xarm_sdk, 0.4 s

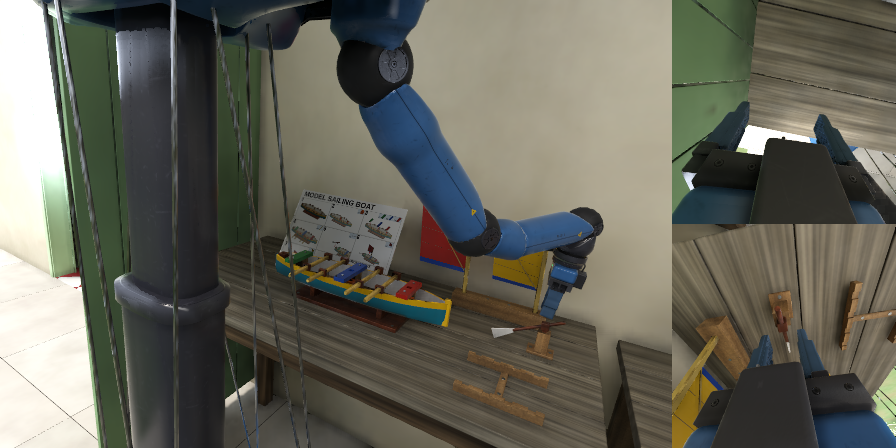R 541 -519 121, 0 12 -99, -100 -1 0, 38. L 304 501 173, 22 7 -97, 1 -100 -7, 94. Base. Camera -476 -492 529, 84 48 -26, 52 -85 7
right.set_servo_cartesian([540.8, -519.2, 121.4, -180.0, 7.0, -89.2])
right.set_gripper_position(341)
left.set_servo_cartesian([304.0, 500.5, 173.2, -175.9, -12.9, -0.1])
left.set_gripper_position(850)
base.move(0.0, 0.0, 0.0)

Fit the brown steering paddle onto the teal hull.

right.set_servo_cartesian([541.6, -523.0, 112.6, -180.3, 6.7, -90.2])
left.set_servo_cartesian([303.7, 500.8, 173.0, -175.9, -12.9, -0.1])
base.move(0.1, -0.1, 0.0)
